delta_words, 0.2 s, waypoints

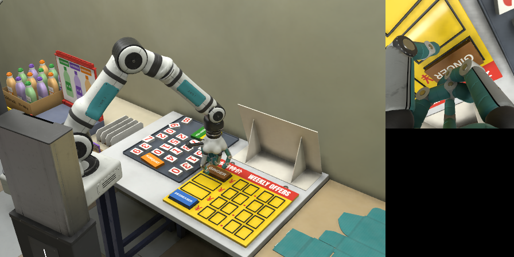R 43 1118 1530, -2 100 -2, 68 3 74, 66, tips 0 -37 147, -14 4 118, 25 35 147, -25 35 147, 20 7 92. Base. Camera 1173, -2 52 85, 100 4 0

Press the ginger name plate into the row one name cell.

R left 5 down 28 near 16 tipnear 1 tipleft 1 open 1t500500500i497502495m500500500r499500501l500499502 B500499500
